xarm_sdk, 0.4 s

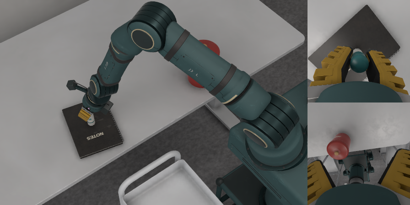R 603 -117 1082, 0 0 -100, 0 -100 0, 87. L 567 439 813, 37 19 -91, 46 -89 0, 21. Camera -385 807 2147, 51 -33 -80, -58 -81 -3
right.set_servo_cartesian([603.4, -117.0, 1082.3, -180.0, 0.0, 0.0])
right.set_gripper_position(848)
left.set_servo_cartesian([566.8, 439.2, 813.3, 179.9, -24.9, 27.2])
left.set_gripper_position(203)

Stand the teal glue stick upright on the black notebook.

right.set_servo_cartesian([603.4, -117.3, 1082.2, -180.0, 0.0, 0.0])
left.set_servo_cartesian([567.4, 440.4, 810.6, 179.9, -25.0, 27.2])
left.set_gripper_position(156)
